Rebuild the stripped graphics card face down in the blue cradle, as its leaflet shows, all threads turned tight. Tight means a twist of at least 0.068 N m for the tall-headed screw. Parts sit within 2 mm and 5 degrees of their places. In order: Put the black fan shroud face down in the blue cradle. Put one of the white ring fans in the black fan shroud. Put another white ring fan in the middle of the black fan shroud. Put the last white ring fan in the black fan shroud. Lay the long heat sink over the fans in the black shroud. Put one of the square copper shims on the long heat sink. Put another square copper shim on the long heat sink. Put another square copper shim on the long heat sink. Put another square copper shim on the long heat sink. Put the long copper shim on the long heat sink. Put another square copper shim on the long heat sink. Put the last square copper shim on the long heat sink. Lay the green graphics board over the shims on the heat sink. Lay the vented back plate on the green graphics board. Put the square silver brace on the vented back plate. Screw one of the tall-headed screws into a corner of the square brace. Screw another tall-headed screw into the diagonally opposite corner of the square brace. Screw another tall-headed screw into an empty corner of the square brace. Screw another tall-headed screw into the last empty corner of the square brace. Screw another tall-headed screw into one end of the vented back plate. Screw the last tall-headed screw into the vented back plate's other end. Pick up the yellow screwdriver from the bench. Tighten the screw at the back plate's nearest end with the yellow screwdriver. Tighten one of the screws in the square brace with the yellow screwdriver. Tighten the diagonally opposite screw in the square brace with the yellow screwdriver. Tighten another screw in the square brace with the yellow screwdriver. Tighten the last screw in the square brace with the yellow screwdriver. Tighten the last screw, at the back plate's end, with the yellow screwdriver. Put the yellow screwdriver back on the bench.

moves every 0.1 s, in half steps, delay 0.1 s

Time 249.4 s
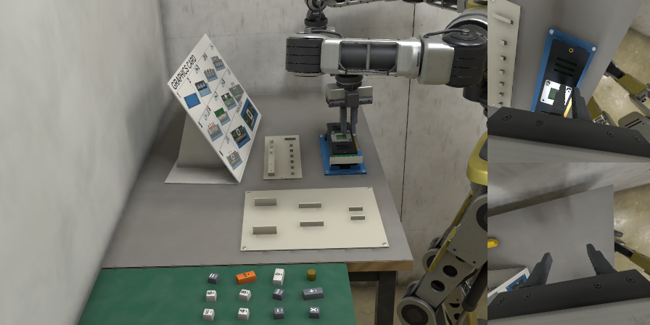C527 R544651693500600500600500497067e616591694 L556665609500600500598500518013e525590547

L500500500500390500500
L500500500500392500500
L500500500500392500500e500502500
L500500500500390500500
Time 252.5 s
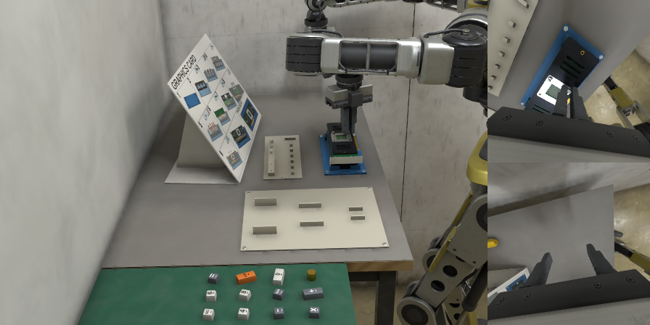C527 R544651693500600500600500497067e616591694 L556665609500600499594500533007e525590547

L500500500500610500500
L500500500500610500500
L500500500501608499500
L500500500501608499500
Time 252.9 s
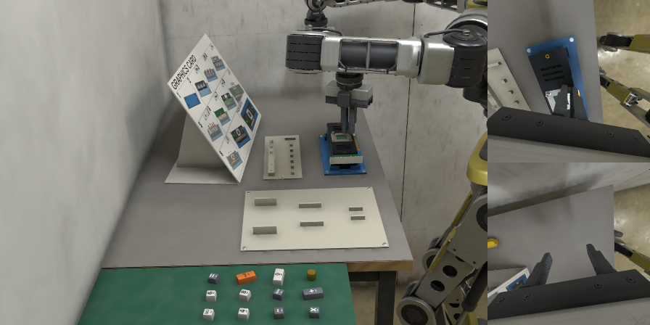C527 R544651693500600500600500497067e616591694 L556665609500600500588500453007e526589547

L500500500500610500500e500492500
L500500500500610500500
L500500500500608500500
L500500500500608500500
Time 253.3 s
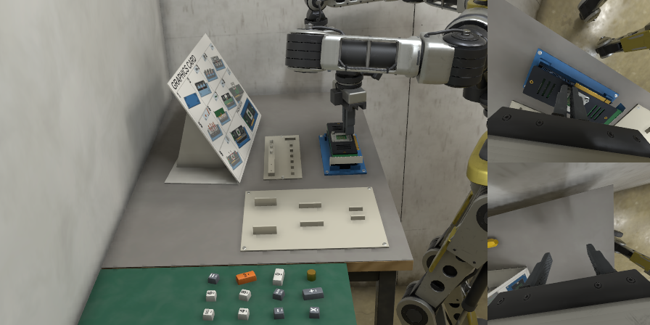C527 R544651693500600500600500497067e616591694 L556665609500600500515500401007e526588547

L500500500500610500500
L500500500500610500500e501492504
L500500500500608500500
L500500500500608500500
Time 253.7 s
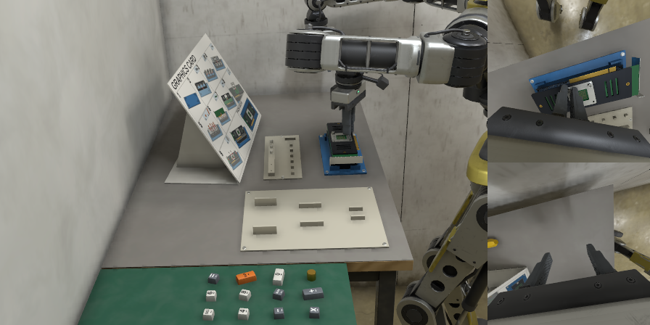C527 R544651693500600500600500497067e616591694 L556665609501600500438500422007e526588547

L500500500500610500500
L500500500500602500500
L500500500500564500500
hold
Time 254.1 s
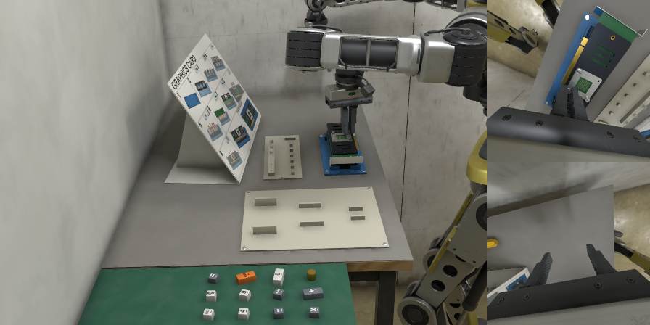C527 R544651693500600500600500497067e616591694 L556665609501600500401501490007e526588547

hold
hold
L500500500500500500510
L500500500500500500506
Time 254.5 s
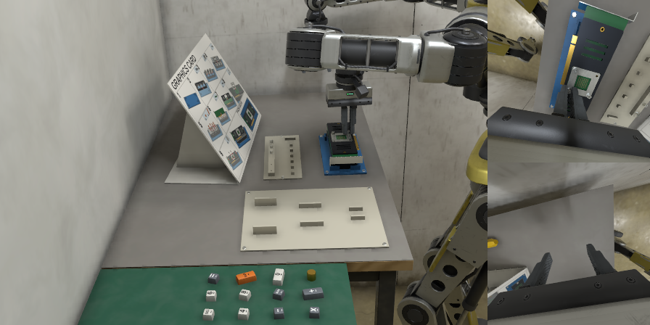C527 R544651693500600500600500497067e616591694 L556665609501600500400501500007e526588547

hold
hold
L500500500500476500500
L500500500500432500500e501496501
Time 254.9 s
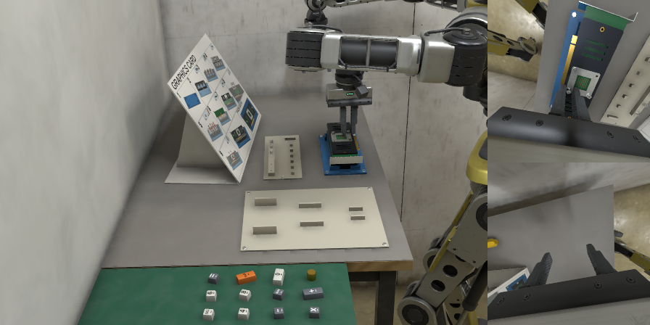C527 R544651693500600500600500497067e616591694 L556665609501600500400501500013e526588547

Re500498500 L500500500500402500500
L500500500500392500500
L500500500500390500500
L500500500500390500500
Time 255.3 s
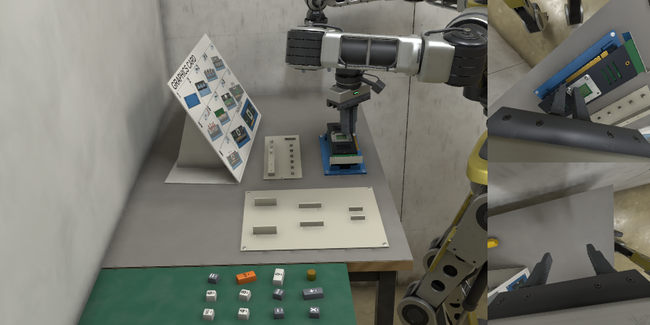C527 R544650693500600500600500497067e616590694 L556665609500600500427500432013e526587548

L500500500500392500500
L500500500500392500500
L500500500500390500500e500498500
L499500501500390500500
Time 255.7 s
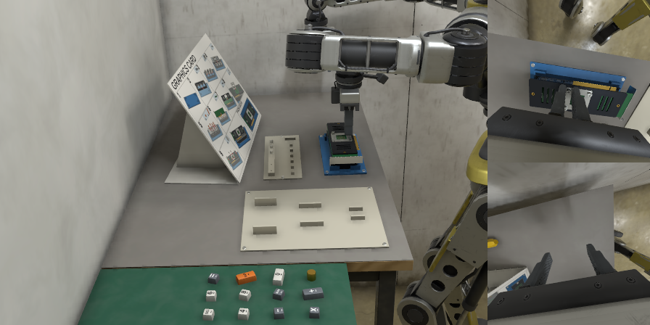C527 R544651693500600500600500497067e616590694 L556665609500600500500500400013e525589547

L499500501500392500500
L500500500500392500500
L500500500500390500500
L500500500500390500500e500498500
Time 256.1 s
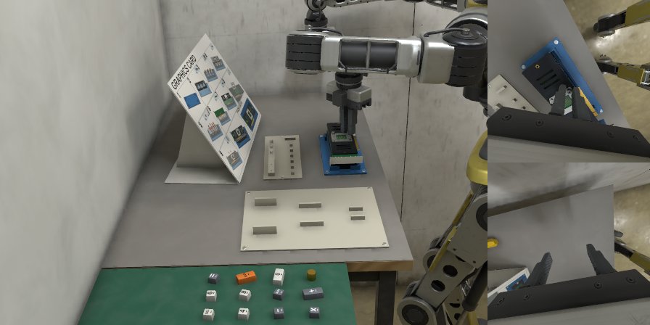C527 R544651693500600500600500497067e616590694 L556665609500600500573500432013e525589547

L500500500500390500500
L500500500500392500500
L500500500500392500500
L500500500500390500500
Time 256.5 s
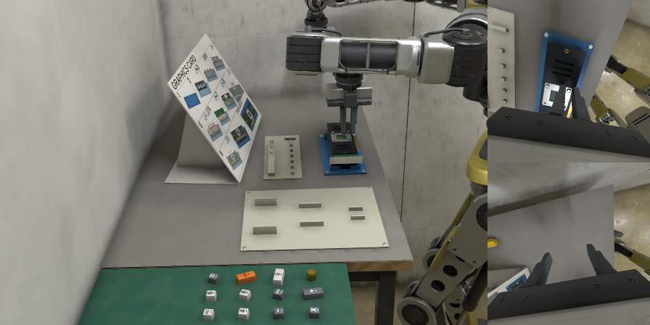C527 R544651693500600500600500497067e616590694 L556665609500600500600500497013e525590547

L500500500500390500500e500500500
L501500499500392500500
L500500500500392500500
L500500500500390500500
